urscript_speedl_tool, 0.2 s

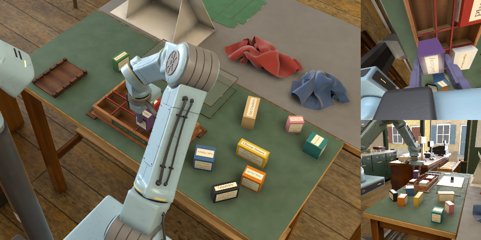R -91 1095 928, 0 100 0, 61 0 79, 40. Base. Camera 1219, 2 76 64, 100 -3 0

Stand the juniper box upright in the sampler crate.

speedl(in_tool([0.001, -0.001, 0.027, 0.00, 0.00, 0.00]), a=5)
rq_move(146)
set_base([0.000, 0.000, 0.00])
